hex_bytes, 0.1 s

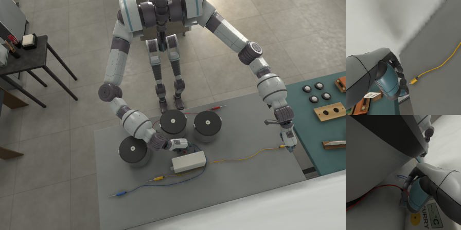R 14 1271 340, 24 95 -23, 96 -19 22, 0, tips 24 45 133, 27 72 135, 9 56 78. L 666 1236 371, 33 94 2, -25 6 97, 11, tips 24 -36 133, 26 -81 135, 9 -54 93. Base. Camera 1305, -4 90 43, 100 5 0

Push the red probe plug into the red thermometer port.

7CF81380381081581EFFF800800800800800800800800800800800800800800800E84800800800800800800800800800800800800
